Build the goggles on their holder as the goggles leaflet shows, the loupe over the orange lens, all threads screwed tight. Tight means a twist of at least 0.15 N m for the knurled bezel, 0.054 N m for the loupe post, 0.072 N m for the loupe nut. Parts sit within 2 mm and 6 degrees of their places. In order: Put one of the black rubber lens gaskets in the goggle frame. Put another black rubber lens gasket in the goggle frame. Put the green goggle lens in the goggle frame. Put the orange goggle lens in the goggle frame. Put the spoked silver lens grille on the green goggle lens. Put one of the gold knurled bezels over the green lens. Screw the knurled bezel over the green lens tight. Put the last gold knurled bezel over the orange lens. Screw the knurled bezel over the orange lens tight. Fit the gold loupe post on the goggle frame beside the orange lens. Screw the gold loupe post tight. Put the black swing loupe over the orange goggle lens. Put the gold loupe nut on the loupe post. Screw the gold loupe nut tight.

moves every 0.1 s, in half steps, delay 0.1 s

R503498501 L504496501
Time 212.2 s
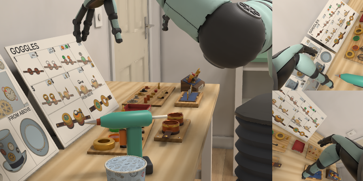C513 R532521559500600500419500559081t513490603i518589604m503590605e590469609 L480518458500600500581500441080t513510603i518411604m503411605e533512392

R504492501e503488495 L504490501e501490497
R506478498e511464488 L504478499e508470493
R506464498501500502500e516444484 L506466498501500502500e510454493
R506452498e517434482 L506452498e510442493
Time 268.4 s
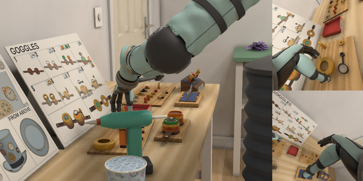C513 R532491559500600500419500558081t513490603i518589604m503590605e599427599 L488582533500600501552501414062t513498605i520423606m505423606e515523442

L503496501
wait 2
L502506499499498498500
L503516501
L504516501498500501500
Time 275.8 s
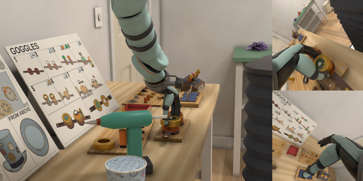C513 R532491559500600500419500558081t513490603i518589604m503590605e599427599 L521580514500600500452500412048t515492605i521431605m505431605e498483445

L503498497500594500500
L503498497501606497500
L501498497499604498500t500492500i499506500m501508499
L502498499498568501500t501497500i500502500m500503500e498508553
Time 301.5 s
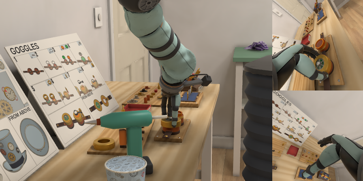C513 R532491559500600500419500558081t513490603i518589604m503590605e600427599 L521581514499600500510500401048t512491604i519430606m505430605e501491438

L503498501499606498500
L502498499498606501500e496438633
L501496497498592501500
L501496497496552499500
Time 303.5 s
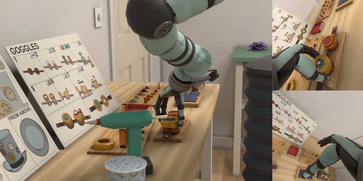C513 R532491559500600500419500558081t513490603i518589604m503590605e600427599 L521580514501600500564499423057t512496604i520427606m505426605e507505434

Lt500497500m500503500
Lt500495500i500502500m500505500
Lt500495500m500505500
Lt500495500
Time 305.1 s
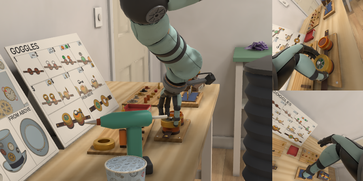C513 R532491559500600500419500558081t513490603i518589604m503590605e600427599 L521581514500600500530500405048t513491604i520429605m505431605e503496434

L504496501500516500500
hold
hold
L504498501500534500500
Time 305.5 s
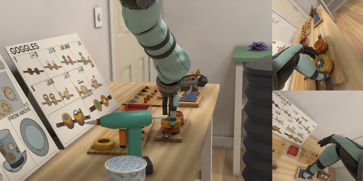C513 R532491559500600500419500558081t513490603i518589604m503590605e600427599 L521580514500600500509500400048t513491605i520429605m505431605e501491436

L506498500500570500500
L504498501499580498500
L504498501499574498500
L502498499498546501500
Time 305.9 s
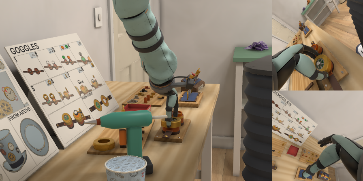C513 R531491559500600500419500558081t513490603i518589604m503590605e600427599 L521581514500600501462501408048t514491605i520429605m504431605e497478453

L504498499t497486498i499506500m502508498
hold
Lt494486498
L506498498499508498500
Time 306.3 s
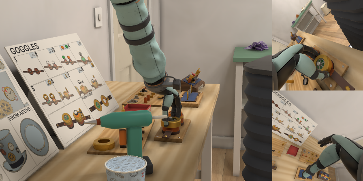C513 R532491559500600500419500558081t513490603i518589604m503590605e600427599 L521580514500600500450500413048t515491605i520429605m504431605e496476456

L506498498500536500500
L504498501500566500500e506478578
L504498501500580500500
L504498501498576501500
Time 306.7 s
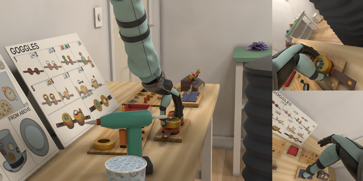C513 R532491559500600500419500558081t513490603i518589604m503590605e600427599 L521581514500600501430501429048t514491604i519430605m504430605e497473465

L503498501498548501500t493486498i500505500
hold
Lt490487498i500502500
hold
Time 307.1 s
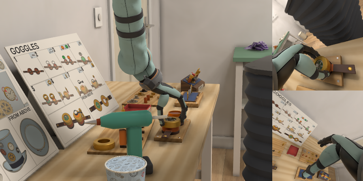C513 R532491559500600500419500558081t513490603i518589604m503590605e600427599 L522581513500600500409500458047t517490604i519432605m505430605e499471476

Lt494491499i500501500m501506499
Lt498497500i500501500m500502500
Lt500501500i500499500m499500500
Lt499502500m500499500
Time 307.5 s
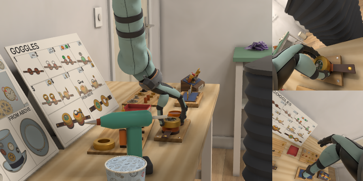C513 R532491559500600500419500558081t513490603i518589604m503590605e600427599 L521581513500600500409500458049t518491605i520430605m505429605e499471476

Lt499502500i500498500m500498500
Lt499502500i500498500m500498500
L503496501t499505500i500495500m500495500
Lt497504500m500497500
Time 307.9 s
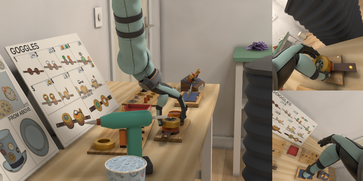C513 R532491559500600500419500558081t513490603i518589604m503590605e600427599 L521581514500600500409500459055t517494605i520427605m505426605e499471476

Lt497503500
Lt497501500
hold
L502490499
L502480499e498488488
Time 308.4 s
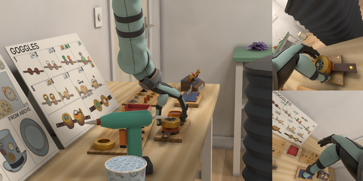C513 R532491559500600500419500558081t513490603i518589604m503590605e600427599 L521580514500600500409500459060t514497605i520425605m505424605e499471476

L503474501e497486484
L499472498t499501500i500498500m500498500e498482486
L482468491500502500500e495486478
L462464485e494484462
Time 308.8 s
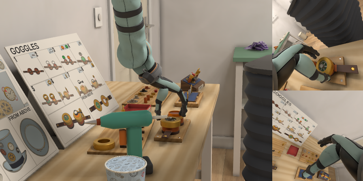C513 R532491559500600500419500558081t513490603i518589604m503590605e600427599 L520575513500600500409500459062t513498605i520423605m505423605e498466471

L440474477500502500500e493500450
L423486470500502500500e493518444
L419502463500504500500e494534454
L417510461500508500500e498534473
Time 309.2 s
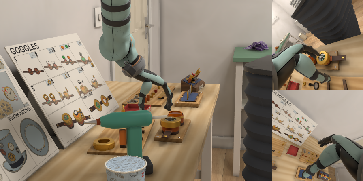C513 R532491559500600500419500558081t513490603i518589604m503590605e600427599 L506571508500600501408501461063t513498605i520423605m505423605e496469460

L420518460498510501500e498544488
L425522461499510503500e499546498
L427522460501508502500e501548504
L429520461
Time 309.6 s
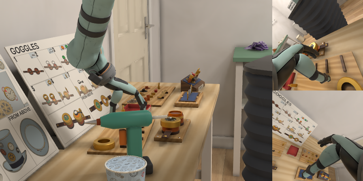C513 R532491559500600500419500558081t513490603i518589604m503590605e600427599 L490575499501600500406501466063t513498605i520423605m505423605e496476458

L447528471
L469532482499502503500
L487518493
L498504501
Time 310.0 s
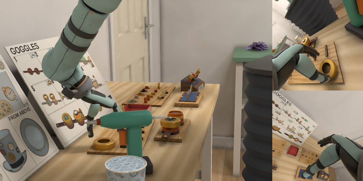C513 R532491559500600500419500558081t513490603i518589604m503590605e600427599 L477582492501600500405501469063t513498605i520423605m505423605e498488460

hold
hold
hold
hold
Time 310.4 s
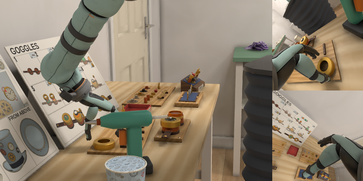C513 R532491559500600500419500558081t513490603i518589604m503590605e600427599 L477582492500600500405500469063t513498605i520423605m505423605e498488461

L504506501
L504514501
L503514501
L503510501
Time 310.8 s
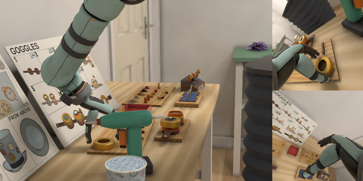C513 R532491559500600500419500558081t513490603i518589604m503590605e600427599 L477585492500600500405500469063t513498605i520423605m505423605e498490461

L504508499
L504504501
L503500501
hold
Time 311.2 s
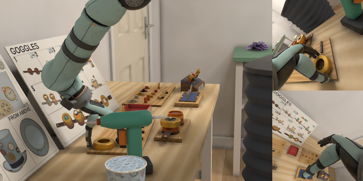C513 R532491559500600500419500558081t513490603i518589604m503590605e600427599 L477587492500600500405500469063t513498605i520423605m505423605e499493462

hold
Lt500497500i500502500m500503500
Lt500495500i500504500m500505500
Li500504500
Lt500496500i500504500m501505500
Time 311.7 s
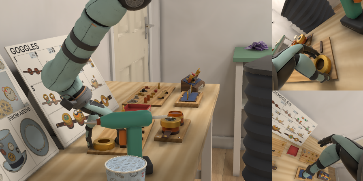C513 R532491559500600500419500558081t513490603i518589604m503590605e600427599 L477587492500600500405500469057t513495605i520425605m505426605e499493462

Lt500496500i500504500m501505500
Lt500496500i500505500m500505500
Lt500501500i500505500m499500500
Lt500498500i501500500m500501500
Lt500492500i500501500m500503500
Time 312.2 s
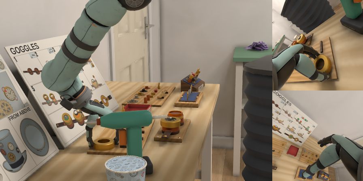C513 R532491559500600500419500558081t513490603i518589604m503590605e600427599 L477587492500600500405500469051t513494605i520430605m505430605e499493462

Lt501486499i500503500m500505499
Li499505500m500506499
Lt501487499i499507500m500507499
Lm500508499
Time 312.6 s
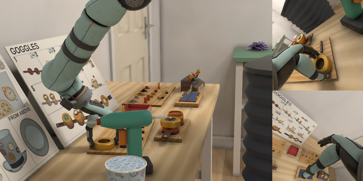C513 R532491559500600500419500558081t513490603i518589604m503590605e600427599 L477587492500600500405500469049t513491605i520429606m505430605e499493462

hold
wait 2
L504490501
L504484501
L502478499
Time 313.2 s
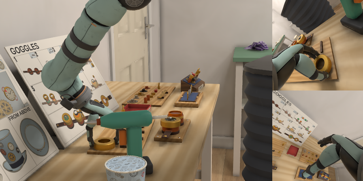C513 R532491559500600500419500558081t513490603i518589604m503590605e600427599 L477586492500600500405500469048t513491605i520430606m505431605e499491462

L502474499
L504470499
L505466503500498500500
L515462508500486500500
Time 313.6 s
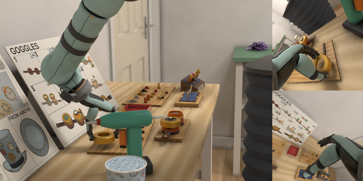C513 R532491559500600500419500558081t513490603i518589604m503590605e600427599 L477582492500600500405500469048t513491605i520430606m505431605e498487460

L527460519500474500500
L541464531500468500500
L552472538499466498500
L560480544501466497500
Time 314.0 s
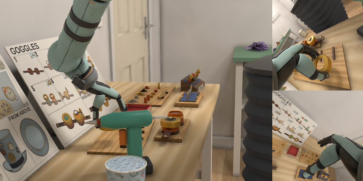C513 R532491559500600500419500558081t513490603i518589604m503590605e600427599 L482574496499600500412499453048t513491605i520430606m505431605e497478454

L561484548502466499500e500474494
L563488547500466500500
L561488546500466500500
L561488546502466499500
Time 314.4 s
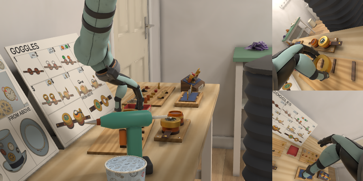C513 R532491559500600500419500558081t513490603i518589604m503590605e600427599 L494571507500600500427499432048t513491605i520430606m505431605e497471452

L560490544502468499500
L560490544502468499500
L561492546500466500500
L561494548500466500500
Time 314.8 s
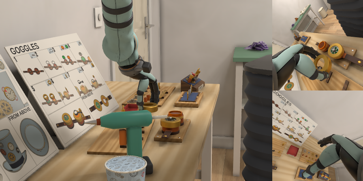C513 R532491559500600500419500558081t513490603i518589604m503590605e599427599 L507570517500600500447500415048t513491605i520430606m505431605e497468455

L561496546502468499500
L557500543502468499500
L552506540501466502500
L542514533501466502500
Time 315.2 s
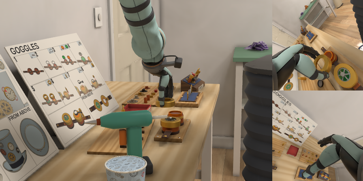C513 R532491559500600500419500558081t513490603i518589604m503590605e599427599 L520570527501600500470500405048t513491605i520430606m505431605e497467464

L531518524502470499500
L518512511502482499500
Lt499487499m500507499
hold
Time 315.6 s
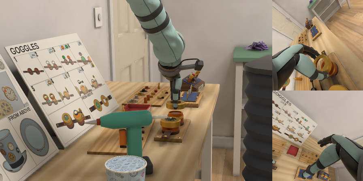C513 R532491559500600500419500558081t513490603i518589604m503590605e599427599 L526573533501600500491500400048t513491605i520430606m505431605e497474470

hold
hold
Le497514482
Le496536459
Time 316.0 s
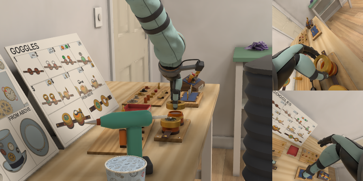C513 R532491559500600500419500558081t513490603i518589604m503590605e600427599 L526573533500600500491500400048t512492605i520430606m505431605e497475468

Le496544449
Le501548449
L502498499t502487499e506558446
Le511566442
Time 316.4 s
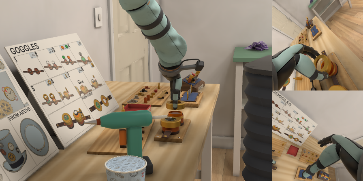C513 R532491559500600500419500558081t513490603i518589604m503590605e600427599 L526573533500600500491500400048t512492605i520430606m505431605e497482460

L502498499501500502500e516568445
L502498499e524574449
Le532580448
Le542586453
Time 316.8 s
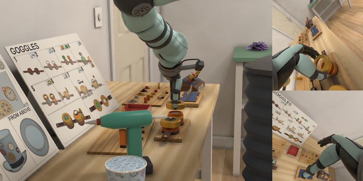C513 R532491559500600500419500558081t513490603i518589604m503590605e600427599 L526573533500600500491500400048t513492605i520430606m505431605e503502445

Le552592459
Le563596466
Le574598475
Le565578488
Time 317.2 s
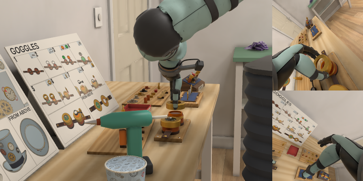C513 R532491559500600500419500558081t513490603i518589604m503590605e600427599 L526573533501600500491500400048t513492605i520430606m505431605e512517438

hold
hold
hold
hold
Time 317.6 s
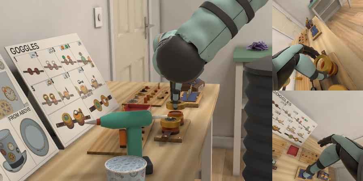C513 R532491559500600500419500558081t513490603i518589604m503590605e600427599 L526573533500600500491500400048t513492605i520430606m505431605e520527437

L502506499
L502514499
L502510499
hold
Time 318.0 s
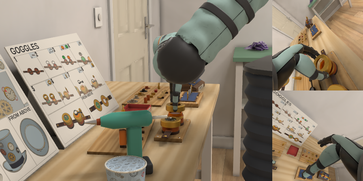C513 R532491559500600500419500558081t513490603i518589604m503590605e600427599 L526575533500600500491500400048t513492605i520430606m505431605e521527437

hold
hold
L503504501
L503512501
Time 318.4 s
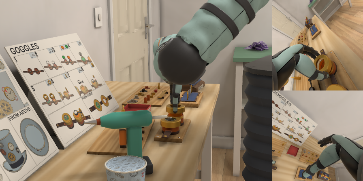C513 R532491559500600500419500558081t513490603i518589604m503590605e600427599 L526576533500600500491500400048t513492605i520430606m505431605e521528437

L504512499
L504508499
L502506499
L503504501500508500500
